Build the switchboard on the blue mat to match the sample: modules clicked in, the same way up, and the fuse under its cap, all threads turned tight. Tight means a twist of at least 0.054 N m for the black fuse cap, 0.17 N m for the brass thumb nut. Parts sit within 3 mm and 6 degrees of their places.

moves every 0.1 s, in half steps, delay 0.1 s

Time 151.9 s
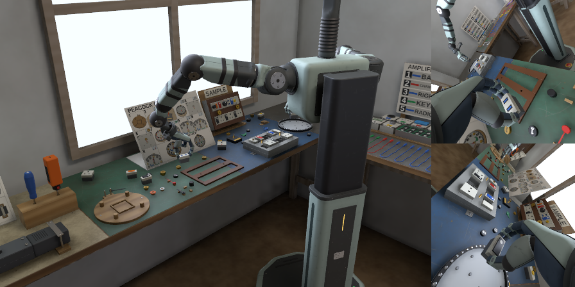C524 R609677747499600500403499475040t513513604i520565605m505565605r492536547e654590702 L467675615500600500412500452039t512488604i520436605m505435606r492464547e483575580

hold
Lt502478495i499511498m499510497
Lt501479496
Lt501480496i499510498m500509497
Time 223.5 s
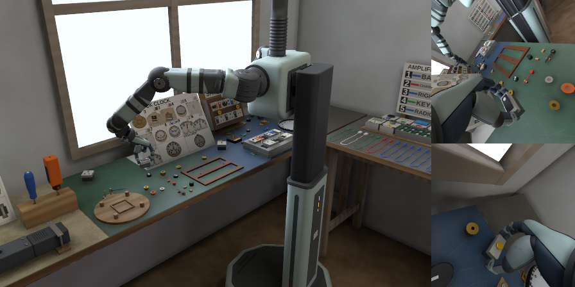C524 R568696800500600500560500580049t513509604i520570605m506570605r492534555e564594736 L424676606500600500418500443040t513487605i520435606m505435606r491464547e453585578

Rt500504500i500495500m500495500 Lt501478495i499511498m500511497
Rt500501500i500499500m500499500 Lt501476495
Rt501515498i499492499m499493498r500500499 Lt501475494i499512498m500512497
Rt502528494i498486498m499487497r500500497
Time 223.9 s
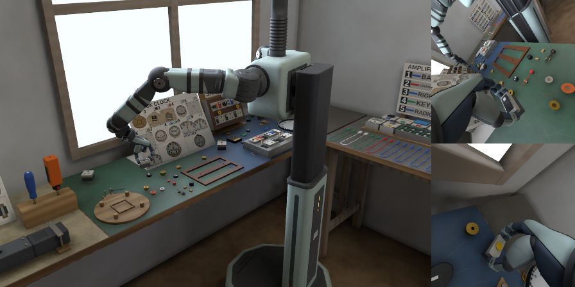C524 R568696800500600500560500580043t513511604i520566605m506566605r492534555e564594736 L424676606500600500418500443039t513487604i520435605m506435605r491464547e453585578

R502494499t503535490i498483496m499484495
R502482499i499483496
R502460499t503535488i499480495m500482494r500500498
R502428499t503534489i499481496m500483495r500500498 Lt502476495
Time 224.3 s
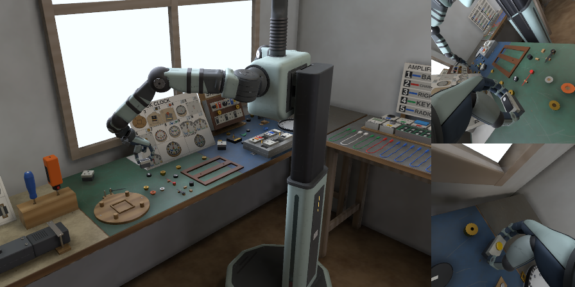C524 R568693800500600500560500580039t513513604i520565605m505565605r492534552e565590736 L424676606500600500418500443039t513487604i520435605m506435605r491464547e453585578

R502410499t502531491i498483497m500484496r500500498
R502422496t502527493i498485498m499487497r500500498
R503446498t502522495i498488498m499489497r500500498 Lt502478495i499511498m499511497
R502474499t502516497i499491498m499492498r500501498
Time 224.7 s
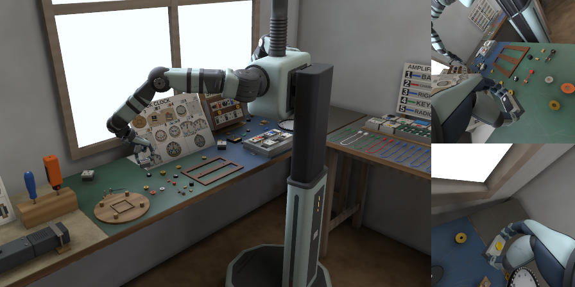C524 R568678800500600500560500580039t512513605i520565606m506565605r492534550e568577735 L424676606500600500418500443039t513487605i520435605m506435605r491464547e453585578

Rt501512499i499493499m500494499r500501498 Lt502479495i499510498
Rt501510499i500494499m500495499 Lt502478495i499511498
Rt501513498i500493499m500494499r500501499 Lt502477495
Rt501521496i499490499m500491498 Lt502476494 B499500499
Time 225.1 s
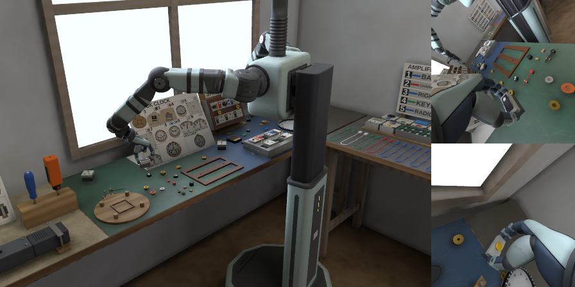C524 R568676800500600500560500580041t513512605i520565605m505565605r492535548e568576735 L424676606500600500418500443039t513487605i520435605m505435605r491464547e453585578

Rt502529492i498486497m500487496 B492498492
Rt503531491i498484496m499485495r500501500 B480495480
Rt503529492m499486496 L509496499501500502500m500512497 B467491467
Rt503528493i499485497 B456489456
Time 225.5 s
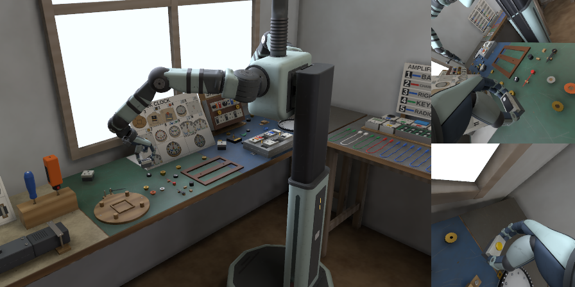C524 R579676798501600500563500577039t512513604i520565605m505565605r492536547e582576732 L428677609501600500416501446039t513487604i520435605m505435605r491464547e459584582

Rt502526493i499486497m500487496 L516490499 B447487447
Rt502524494i499488498m500489497 B441486441
Rt501521496i499490499m500491498 B438486438
Rt501518496m500492498 B437486436
